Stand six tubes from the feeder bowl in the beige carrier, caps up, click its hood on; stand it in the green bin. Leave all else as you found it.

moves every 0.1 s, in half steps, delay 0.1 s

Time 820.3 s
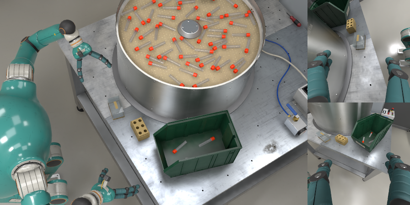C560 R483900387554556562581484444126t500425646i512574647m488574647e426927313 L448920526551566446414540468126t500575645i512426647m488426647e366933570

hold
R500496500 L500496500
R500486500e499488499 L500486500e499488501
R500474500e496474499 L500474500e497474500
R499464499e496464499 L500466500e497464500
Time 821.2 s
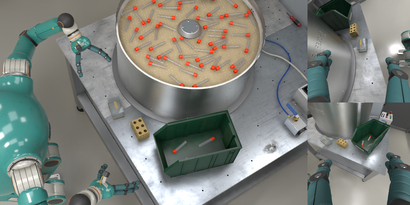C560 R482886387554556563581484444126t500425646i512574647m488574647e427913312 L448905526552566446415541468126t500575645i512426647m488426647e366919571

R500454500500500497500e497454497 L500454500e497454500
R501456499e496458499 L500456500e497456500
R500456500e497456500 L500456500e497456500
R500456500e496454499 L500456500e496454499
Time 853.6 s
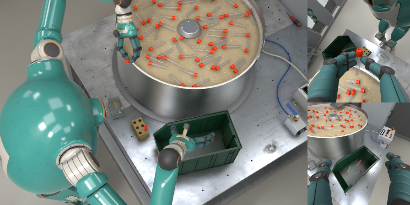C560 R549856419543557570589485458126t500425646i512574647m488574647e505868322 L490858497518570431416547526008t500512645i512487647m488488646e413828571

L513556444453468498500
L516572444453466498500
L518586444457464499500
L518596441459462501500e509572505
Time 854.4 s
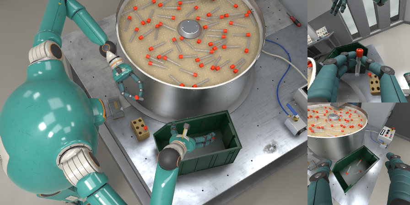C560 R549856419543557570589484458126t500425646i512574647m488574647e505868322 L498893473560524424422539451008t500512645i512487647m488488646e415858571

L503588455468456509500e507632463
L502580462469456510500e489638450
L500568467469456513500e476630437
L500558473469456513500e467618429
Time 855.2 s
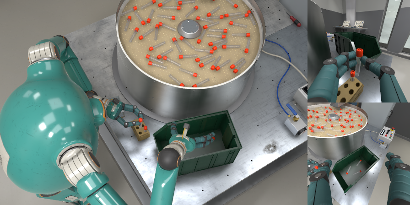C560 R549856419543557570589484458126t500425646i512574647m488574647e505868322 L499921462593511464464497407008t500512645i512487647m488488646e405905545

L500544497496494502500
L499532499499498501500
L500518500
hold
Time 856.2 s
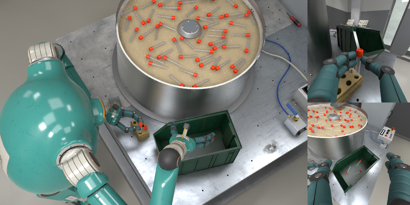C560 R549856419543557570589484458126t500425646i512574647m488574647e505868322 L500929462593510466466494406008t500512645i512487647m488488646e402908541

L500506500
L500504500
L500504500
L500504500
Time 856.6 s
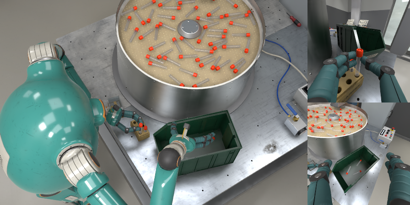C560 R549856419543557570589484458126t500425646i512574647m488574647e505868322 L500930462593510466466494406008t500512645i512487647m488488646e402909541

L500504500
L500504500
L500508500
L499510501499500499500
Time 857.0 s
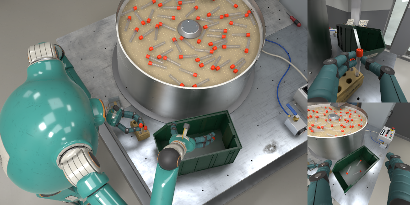C560 R549856419543557570589484458126t500425646i512574647m488574647e505868322 L500931462593510466466494406008t500512645i512487647m488488646e401909540

L497512500500500497500
L499512499
L500512500
L499512501499500499500
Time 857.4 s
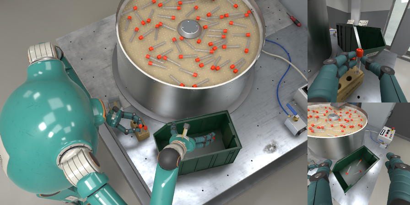C560 R549856419543557570589484458126t500425646i512574647m488574647e505868322 L499933462594509466466495406008t500512645i512487647m488488646e400910539

L499512501
L500510500
L501510499
L500512500
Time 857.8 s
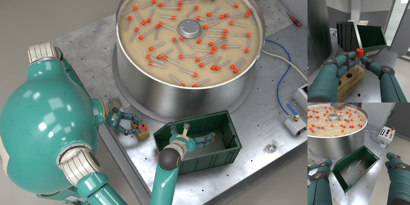C560 R549856419543557570589484458126t500425646i512574647m488574647e505868322 L499936462594508466466494406008t500512645i512487647m488488646e400911538

L500512500
L500512500
L500512500
L500512500
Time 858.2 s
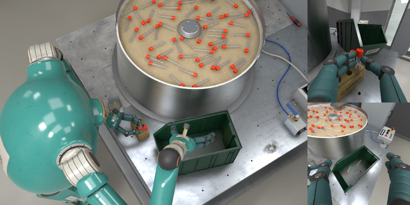C560 R549856419543557570589484458126t500425646i512574647m488574647e505868322 L499938462594508466466494406008t500512645i512487647m488488646e400911537

L500508500
hold
hold
Lt500493497i500508497m500506497
Lt500498499i500503499m500502499
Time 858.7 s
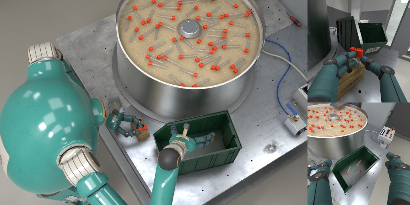C560 R549856419543557570589484458126t500425646i512574647m488574647e505868322 L499940462594509466466494406008t500512645i512487647m488488646e400911537

Lt500501500i500499500m500499500
Lt500502500i500498500m500498500
Lt500503500i500496500m500496500
Lt500504500i500495500m500495500
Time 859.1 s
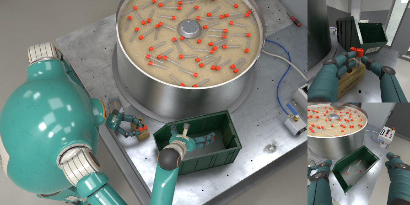C560 R549856419543557570589484458126t500425646i512574647m488574647e505868322 L499940462594509466466494406012t500515645i512485647m488487646e400911537

Lt500505500m500495500
hold
hold
hold
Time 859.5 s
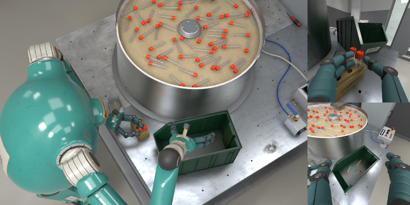C560 R549856419543557570589484458126t500425646i512574647m488574647e505868322 L499940462594509466466494406020t500519645i512481647m488482646e400911537

hold
L496496502i500500499
L489488503
L482470505501500499500
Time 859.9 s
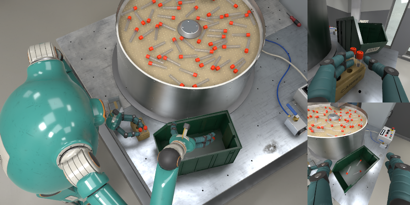C560 R549856419543557570589484458126t500425646i512574647m488574647e505868322 L499939462594509466466494406022t500520645i512481647m488481646e399911538

L478454510501502499500
L476446511506510497500e494464543
L482444511513520495500
L488450511521532495500
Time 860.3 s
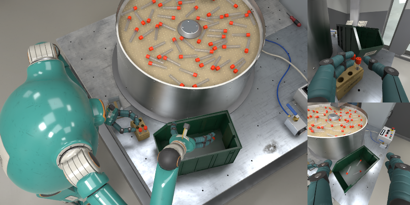C560 R548856419543557570589484458126t500425646i512574647m488574647e505868322 L494929464592508462462498408022t500520645i512481646m488481646e398903546

L491456510525542493500
L494452513528546493500
L495446517531544493500
L495436520531544493500
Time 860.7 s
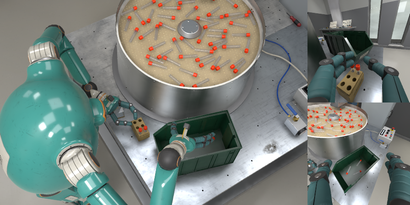C560 R549856419543557570589484458126t500425646i512574647m488574647e505868322 L492919466577515438436517425022t500520645i512481646m488481646e406884562

L497430524531544493500
L499424528532544494500
L502420534535542494500
L505418542535540494500
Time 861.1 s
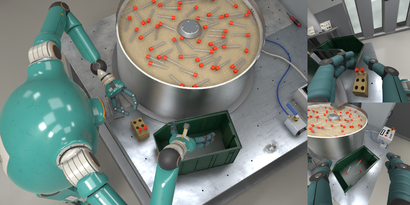C560 R549856419543557570589484458126t500425646i512574647m488574647e505868322 L490903472555529422418536456022t500520645i512481646m488481646e411860570

L507418549537540495500
L509416559538540494500
L513416566538538494500
L518422573539536495500e524442500
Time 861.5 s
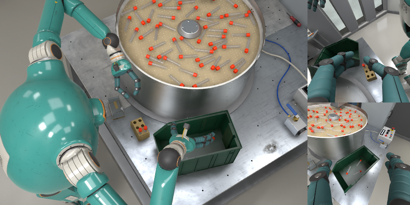C560 R549856419543557570589484458126t500425646i512574647m488574647e505868322 L491885483533550420412547493022t500520645i512481646m488481646e411845572

L522428582541536494500e534452498
L529438591542534495500e544466496
L534450596544532494500
L542460597545532492500
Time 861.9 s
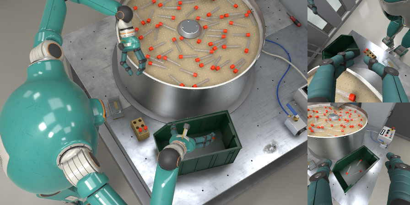C560 R549856419543557570589485458126t500425646i512574647m488574647e505868322 L496871502517572432417547529022t500520645i512481646m488481646e420837571

L544474597546532493500
L547488594545530495500
L550500588545530495500
L548514576546532493500
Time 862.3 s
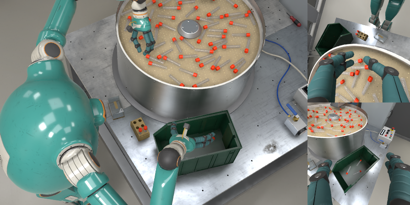C560 R549856419543557570589484458126t500425646i512574647m488574647e505868322 L505865523508589456430537561022t500520645i512481646m488481646e433835568

L543524563548532495500
L536534546547532496500
L528540531544534496500e535496486
L519548517535530497500
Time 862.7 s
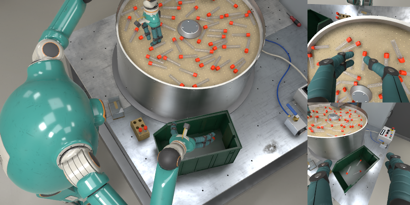C560 R549856419543557570589484458126t500425646i512574647m488574647e505868322 L513870536504599486448514584022t500520645i512481646m488481646e443834565

L512548508527522497500
L506542503514512499500
L501530501506504500500
L500518500
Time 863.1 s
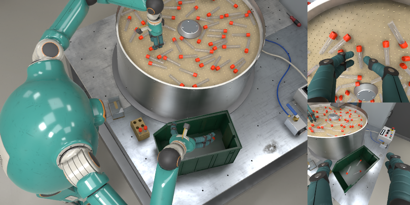C560 R549856419543557570589484458126t500425646i512574647m488574647e505868322 L515878538505600501461501592022t500520645i512481646m488481646e445836564

hold
hold
hold
L499502501500496500500
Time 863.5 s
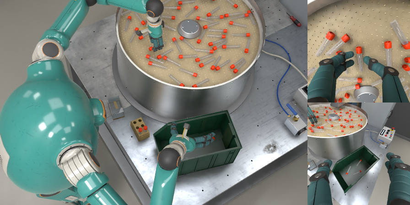C560 R549856419543557570589484458126t500425646i512574647m488574647e505868322 L515881538505600502461500592022t500520645i512481646m488481646e444837565

L499506501500490500500
L500510503500484500500
L500512503501482501500
L500512500501484501500
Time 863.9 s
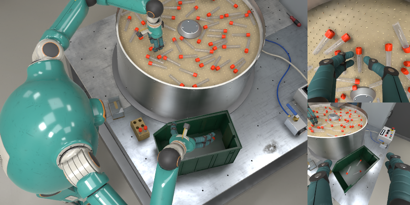C560 R549856419543557570589484458126t500425646i512574647m488574647e505868322 L515882539505600502453500588022t500520645i512481646m488481646e444837565

L500512500500490500500
L500510500
L500508500500498500500
L500508500
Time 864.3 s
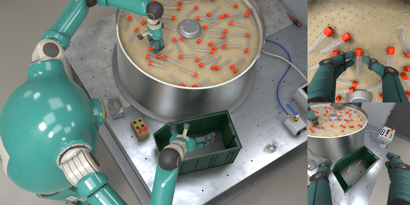C560 R549856419543557570589484458126t500425646i512574647m488574647e505868322 L515884539504600503447500585022t500520645i512481646m488481646e444838565

L500506500
L500504500
L500504500
L500504500
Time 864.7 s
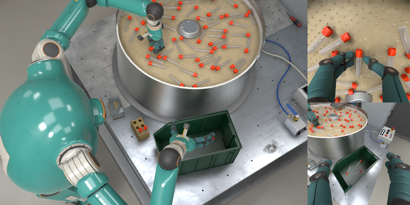C560 R549856419543557570589484458126t500425646i512574647m488574647e505868322 L515886539504600503447500585022t500520645i512481646m488481646e444839565

L500504500
L500504500i500500501
L500500500
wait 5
Lt500495500i500505500m500504500
hold
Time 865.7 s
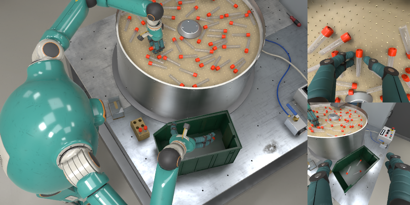C560 R549856419543557570589484458126t500425646i512574647m488574647e505868322 L515886539504600503447500585021t500519645i512481647m488482646e444839565

Lt500495500i500505500m500504500
Lt500495500i500506500m500504500
Lt500495500i500506500m500504500
Lt500495500m500504500
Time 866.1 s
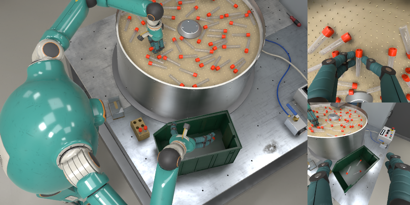C560 R549856419543557570589484458126t500425646i512574647m488574647e505868322 L515885538504600503447500585011t500513646i512484648m488486646e445839565

Lt500501500i500502499m500505500
Lt500496498i500505498m500502499
Lt500492496i500508496m500505497
Lt500487495i500510497m500507497
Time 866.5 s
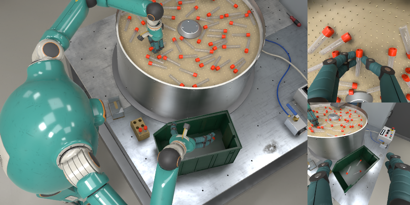C560 R549856419543557570589485458126t500425646i512574647m488574647e505868322 L515886538504600503447500585009t500513645i512486647m488488646e445839565

L499500501i500509497m500507497
L499492501
L500482500t500490495i500510496
L501466499
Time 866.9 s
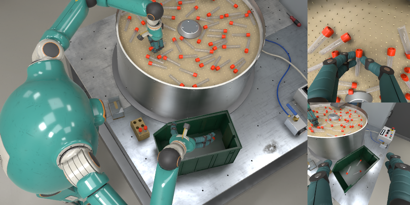C560 R549856419543557570589484458126t500425646i512574647m488574647e505868322 L515885539504600503447500585008t500512645i512486647m488488646e444839565

L500456500
L501446501
L500448500
L500468500
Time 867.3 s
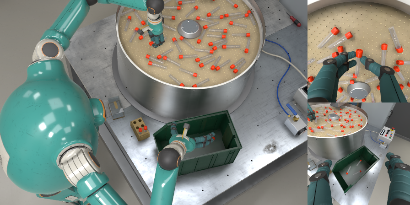C560 R549856419543557570589484458126t500425646i512574647m488574647e505868322 L515875539504600503447500585008t500512645i512486647m488488646e445835564

hold
L500500500
hold
L503498494497500500500
L505490480490496499500
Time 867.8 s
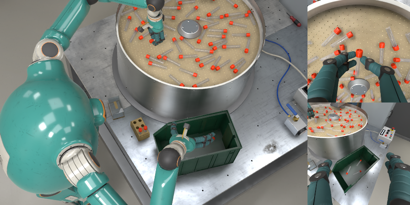C560 R549856419543557570589484458126t500425646i512574647m488574647e505868322 L515872538504600502447500585008t500512645i512486647m488488646e446833564

L509480460479492500500
L514470437466488499500
L516464420457486499500
L508460413452484500500
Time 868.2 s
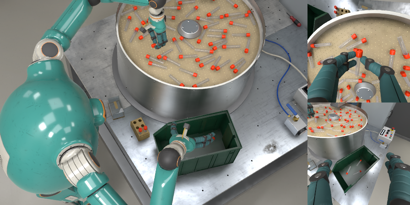C560 R549856419543557570589484458126t500425646i512574647m488574647e505868322 L518866525505598480441519578008t500512645i512486647m488488646e449834562

L499462415449482500500e493512505
L487466418449480497500e474516514
L478472420449478497500e463524520
L468482425450478498500
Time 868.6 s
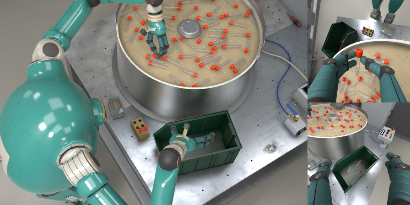C560 R549856419543557570589484458126t500425646i512574647m488574647e505868322 L516858506513584447431546556008t500512645i512486647m488488646e445838564

L460492428450476498500
L453502433452474497500
L446518438453472498500
L443538443456470501500
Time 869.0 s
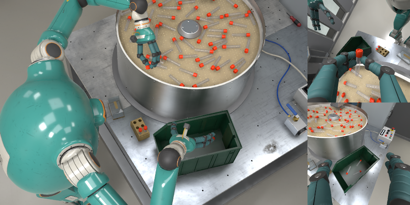C560 R549856419543557570589484458126t500425646i512574647m488574647e505868322 L507858491526561425425561523008t500512645i512486647m488488646e430846570

L449558449458468502500
L457578453458466505500e414532506
L467594459461464508500
L480604466464462510500
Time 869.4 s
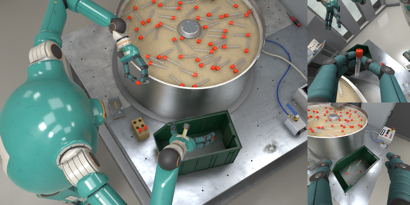C560 R548856419543557570589484458126t500425646i512574647m488574647e505868322 L498873480545538419421560484008t500512645i512486647m488488646e411853572

L489600471465466512500
L496572480475476510500
L502552489482482508500
L505542491486486506500e507520495
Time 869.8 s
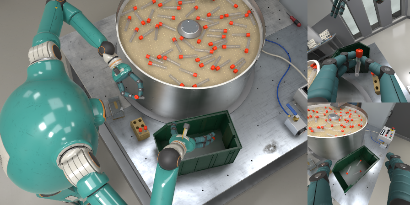C560 R549856419543557570589484458126t500425646i512574647m488574647e505868322 L497889476557526423423549460007t500512645i512486647m488488646e408860570

L504540493488488508500e498540490
L504544490485486508500e475582474
L508562488476476511500e448638445
L515576489470468516500e429660414
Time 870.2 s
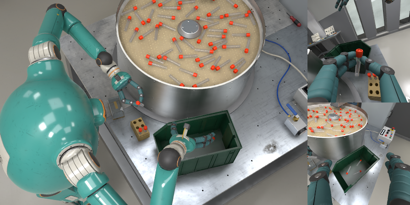C560 R549856419543557570589484458126t500425646i512574647m488574647e505868322 L499900473566519428427536443007t500512645i512486647m488488646e404879564

L515576492464466519500e426646397
L512564492463466517500
L510556492465470517500t500491496i500509497m500508497
L507550495468474514500
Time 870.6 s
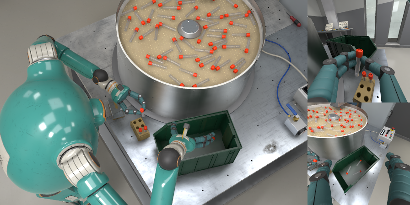C560 R549856419543557570589484458126t500425646i512574647m488574647e505868322 L502915472580511441440508420008t500512645i512486647m488488646e390905542

L504552498478482510500
L501552499487490505500
L501542499
L500530500
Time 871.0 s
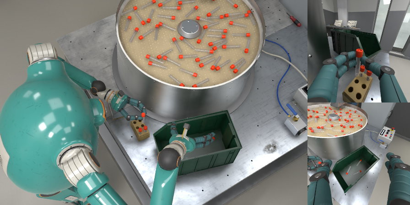C560 R549856419543557570589484458126t500425646i512574647m488574647e505868322 L502925472585508447448496415008t500512645i512486647m488488646e388909538

L500516500501500501500
hold
hold
hold
